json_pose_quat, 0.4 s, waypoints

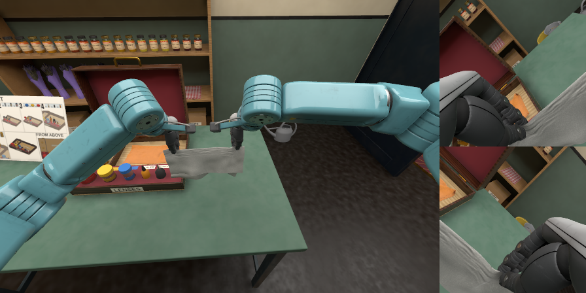R 503 -92 259, 0 0 -100, 100 0 0, 0, tips 14 41 122, 23 50 125, 8 52 127. L 503 95 258, 0 0 -100, -100 0 0, 0, tips 14 -42 123, 22 -52 126, 4 -55 123. Base. Head -5 42. Camera 129 -8 595, 74 -6 -67, -9 -100 0
{"right": {"position": [0.503, -0.092, 0.259], "rotation": [0.001, 0.709, 0.706, 0.001], "gripper": 0.000, "thumb": [0.014, 0.041, 0.122], "index": [0.023, 0.050, 0.125], "middle": [0.008, 0.052, 0.127]}, "left": {"position": [0.503, 0.095, 0.258], "rotation": [0.001, -0.707, 0.707, 0.001], "gripper": 0.000, "thumb": [0.014, -0.042, 0.123], "index": [0.022, -0.052, 0.126], "middle": [0.004, -0.055, 0.123]}, "base": [0.000, 0.000, 0.000], "head": [-0.086, 0.734]}

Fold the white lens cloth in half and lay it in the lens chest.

{"right": {"position": [0.504, -0.092, 0.259], "rotation": [0.002, 0.709, 0.705, -0.001], "thumb": [0.018, 0.065, 0.111], "index": [0.019, 0.031, 0.116], "middle": [0.005, 0.039, 0.120]}, "left": {"position": [0.505, 0.097, 0.257], "rotation": [0.000, -0.707, 0.707, 0.001], "thumb": [0.018, -0.069, 0.110], "index": [0.018, -0.029, 0.115], "middle": [0.005, -0.051, 0.121]}, "base": [0.059, 0.103, -0.008], "head": [-0.084, 0.733]}
